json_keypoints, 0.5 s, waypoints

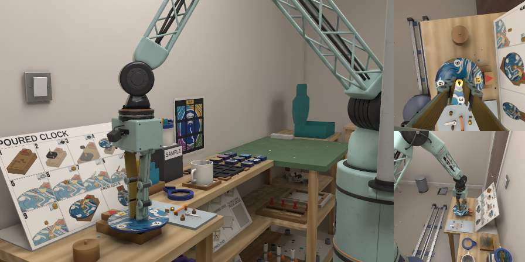R 529 541 875, 1 1 -100, 97 -25 1, 23. Camera -109 1240 1212, 54 -83 -14, -84 -54 -1
{"arm": {"points": [527.4, 539.7, 994.8, 508.0, 546.2, 874.7, 549.2, 535.7, 875.0]}}

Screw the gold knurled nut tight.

{"arm": {"points": [528.7, 540.4, 994.9, 519.9, 545.9, 874.9, 537.5, 536.3, 874.9]}}
